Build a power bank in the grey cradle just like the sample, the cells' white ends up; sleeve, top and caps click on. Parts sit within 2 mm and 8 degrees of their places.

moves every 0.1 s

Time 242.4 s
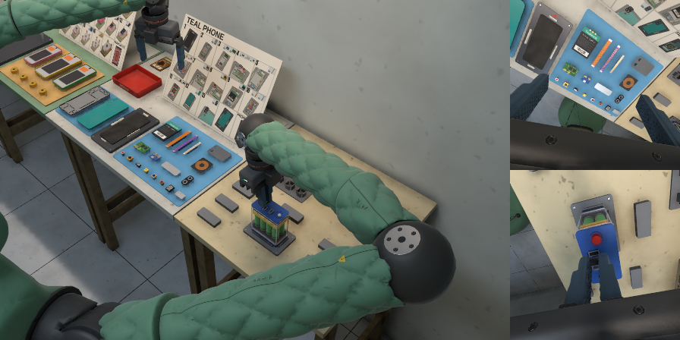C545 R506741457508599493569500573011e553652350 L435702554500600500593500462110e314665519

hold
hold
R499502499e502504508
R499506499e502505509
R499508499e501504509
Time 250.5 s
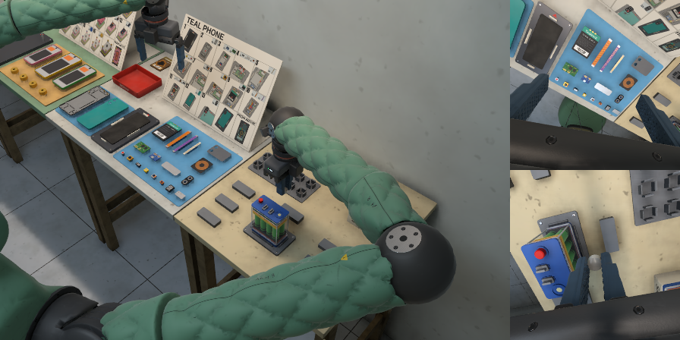C545 R517742466500600501568499573017e554655348 L435702554500600500593500462110e314665519

R490489452e508520462
R493494466
R495500480
R497502492
hold
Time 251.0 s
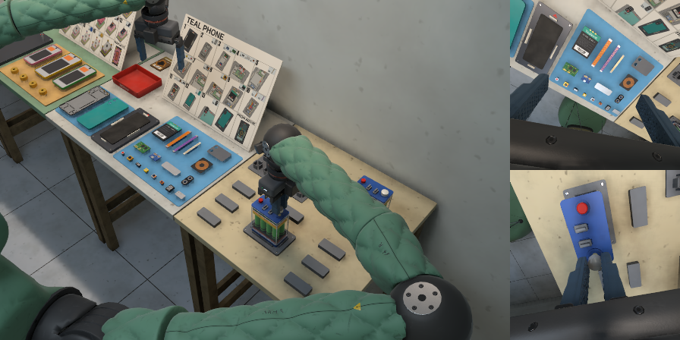C545 R514741451500600500568500573017e557663334 L435702554500600500593500462110e314666519

hold
hold
hold
hold
R499503499
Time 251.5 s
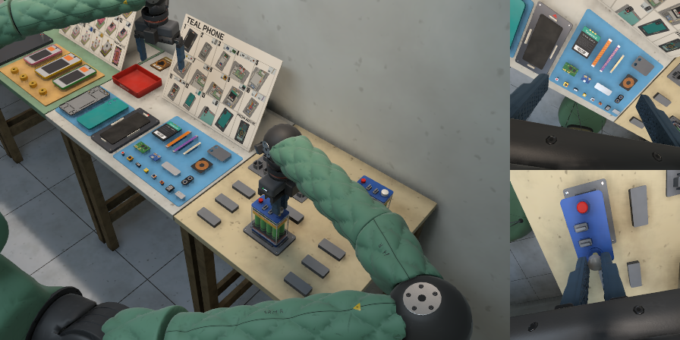C545 R514741451500600500568500573017e557663334 L435702554500600500593500462110e314665519

R499507499
R499508499
R499507499
R499507499
R499507499
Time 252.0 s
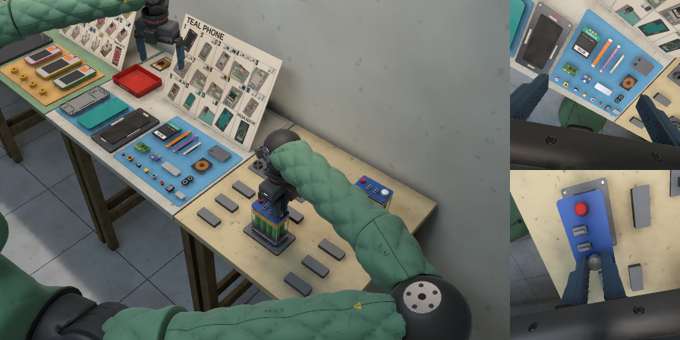C545 R514744451500600500568500573017e557664334 L435702554500600500593500462110e314665519

R499508499
hold
R499502499
R499498498
R499496498
